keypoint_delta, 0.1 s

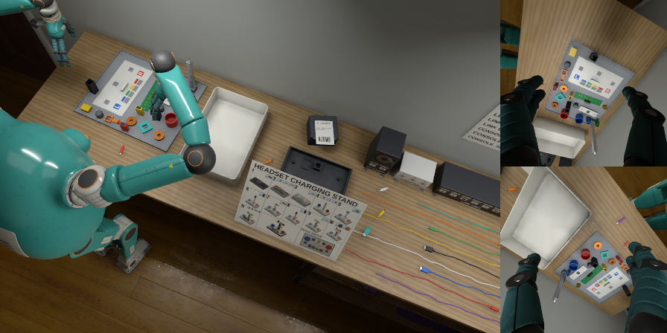R -198 1144 738, 1 100 -1, -92 1 -40, 126, tips 0 -75 146, 12 74 147, -12 74 147. L -602 1155 990, 0 100 -1, 2 1 100, 119, tips 0 69 146, 12 -67 147, -12 -67 147. Base. Camera 1492, 5 91 42, 100 -6 0

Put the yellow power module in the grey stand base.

R500499500500500500500501499t500500500i500500500m500500500 L496532493528500478471500523t500490500i500511500m500511500
